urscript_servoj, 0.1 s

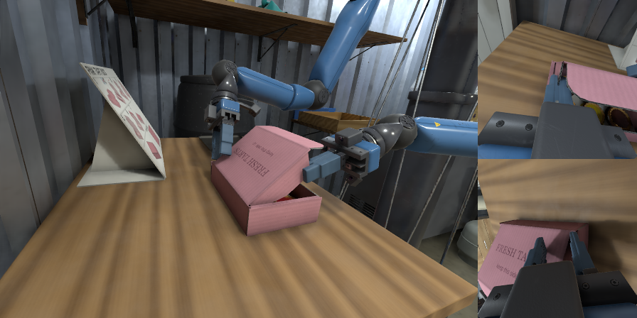R joints 8 17 87 32 -90 2, 593 -165 903, 27 50 -82, -2 -85 -53, 40. L joints -30 -13 104 -46 -30 52, 526 46 923, 94 -14 -31, -13 -99 4, 2. Torso joints 719. Base. Camera 834 295 1068, -51 -80 -32, -85 52 7
servoj([0.1347, 0.2960, 1.5157, 0.5612, -1.5734, 0.0383]) # right
rq_move(145) # right
servoj([-0.5299, -0.2203, 1.8226, -0.8056, -0.5190, 0.9066]) # left
rq_move(250) # left
set_torso([0.719])
set_base([0.000, 0.000, 0.0000])

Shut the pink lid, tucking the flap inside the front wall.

servoj([0.1270, 0.2892, 1.4989, 0.5490, -1.5583, 0.0262]) # right
rq_move(147) # right
servoj([-0.5310, -0.2152, 1.8200, -0.8174, -0.5177, 0.9148]) # left
rq_move(196) # left
set_base([0.000, 0.000, -0.0001])
